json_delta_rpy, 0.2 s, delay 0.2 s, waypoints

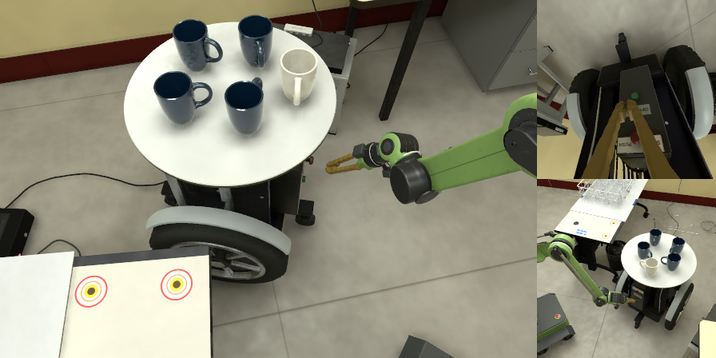R 769 -447 506, 61 9 -79, -30 95 -12, 0. Camera 546 218 1608, 29 -41 -86, -83 -55 -1

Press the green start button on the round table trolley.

{"arm": {"position": {"x": 8.9, "y": 1.2, "z": -31.3}, "rotation": {"roll": 7.1, "pitch": -0.5, "yaw": -4.0}}}
